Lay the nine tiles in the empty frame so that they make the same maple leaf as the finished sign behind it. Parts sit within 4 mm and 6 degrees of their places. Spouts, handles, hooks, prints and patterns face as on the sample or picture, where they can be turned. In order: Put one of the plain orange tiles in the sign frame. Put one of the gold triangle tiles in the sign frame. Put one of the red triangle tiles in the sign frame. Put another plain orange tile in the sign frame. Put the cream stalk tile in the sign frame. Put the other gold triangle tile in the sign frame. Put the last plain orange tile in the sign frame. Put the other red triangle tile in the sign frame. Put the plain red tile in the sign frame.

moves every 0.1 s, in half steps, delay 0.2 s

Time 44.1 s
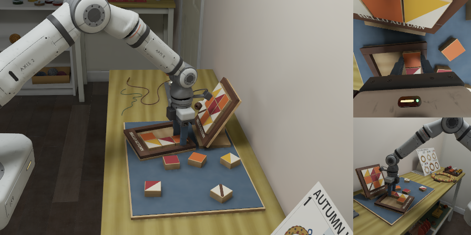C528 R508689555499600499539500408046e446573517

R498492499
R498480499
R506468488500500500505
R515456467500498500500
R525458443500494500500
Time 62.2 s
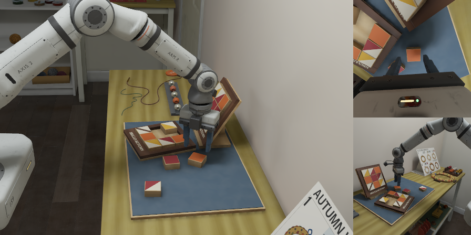C528 R521682533499600499593501462060e450571504

hold
hold
hold
R500508500
R500518500
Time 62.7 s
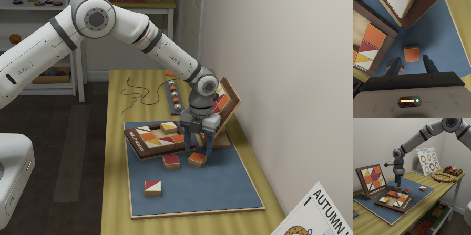C528 R521684531499600499591500458060e451572503

R500526500
R499526502
R499522502
R500516500500500500477
hold
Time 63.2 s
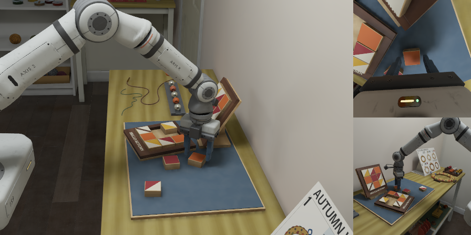C528 R521690531499600499591501458060e453574504

R500502500
hold
hold
hold
R500498500
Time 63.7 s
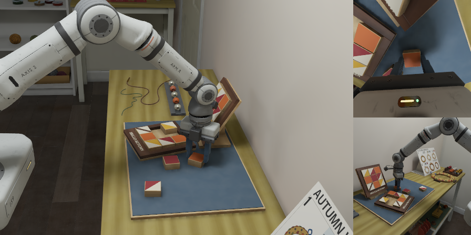C528 R521691532499600499591501458045e454576504

R500488500
R499476502
R494456508500500500490
R485444517500502500500
R466450539500510500500
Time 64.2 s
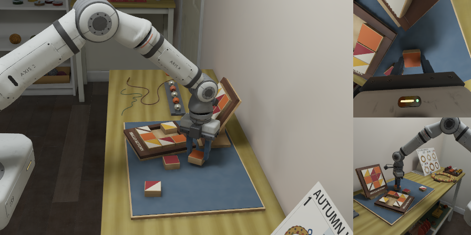C528 R522689532499600499591500458045e453574504

R450466562500520500500
R442482573500532500500
R439494574500540500500
R441498575500544500500
R440500577500544500500
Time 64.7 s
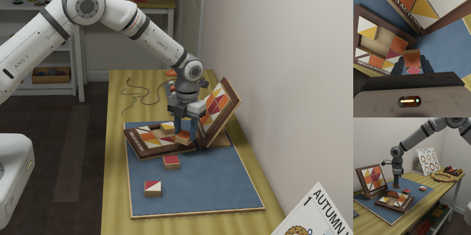C528 R512679543500600499584500446045e444566509

R440500577502544501500
R440502572502544501500
R448508565500540500500
R455514556500534500500
R472516537502522501500
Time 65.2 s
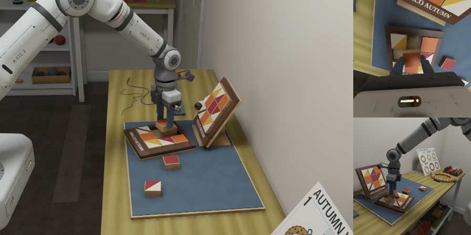C528 R494679565500600499552499415045e436564519

R487514516502512501500
R495510504
R497504501500502500500
hold
hold
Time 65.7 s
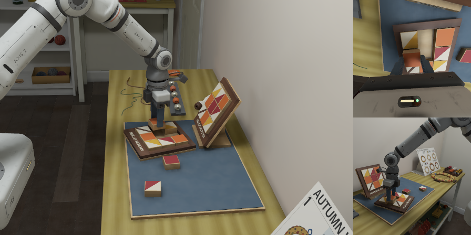C528 R489683572500600499539500408045e434566524

hold
R500504500
R500508500
R502512501
R502510501
R500510500
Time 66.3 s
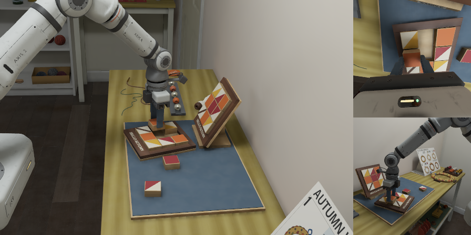C528 R488683572500600499539499408045e434566524

R500510500
R500512500
R499510502
R499510502
R499510502
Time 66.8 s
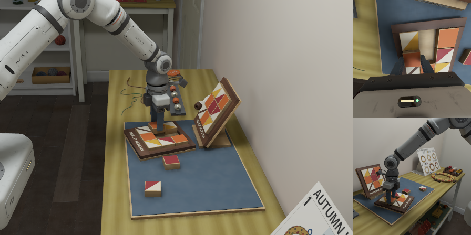C528 R489686572500600499539499408045e435568525

R499510502
R499508502
hold
R500502500
hold
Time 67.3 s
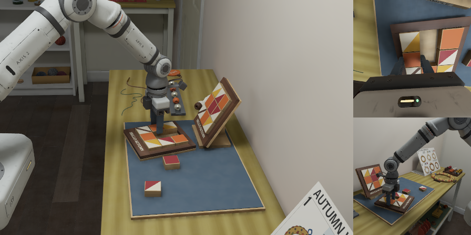C528 R488689572500600499539499408045e436569526

hold
R500500500500500500510
hold
hold
hold
R500494500
